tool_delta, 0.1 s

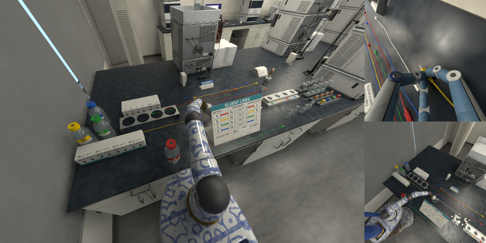R 272 781 797, 59 74 31, -66 67 -35, 1, tips 0 -5 139, 11 3 142, -10 2 142. Base. Camera 798, 0 75 66, 100 0 0

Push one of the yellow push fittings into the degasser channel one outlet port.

R500500500500500500516t500514491i472487477m528487476
